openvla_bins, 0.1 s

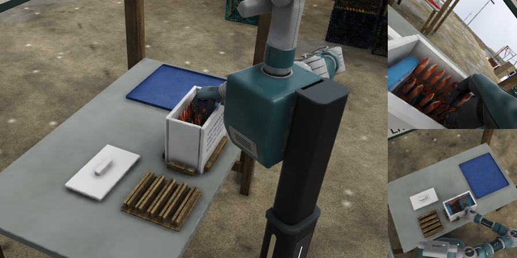R 28 -66 1625, -24 68 69, -88 -46 15, 11, tips 15 34 125, 24 60 126, 7 60 126, -10 41 65, -21 40 59. Base. Camera 1063, 4 -81 -58

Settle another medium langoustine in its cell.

128 121 121 127 130 129 29 128 128 128 128 128 128 128 128 128 128 128 128 128 128 128 128 128 128
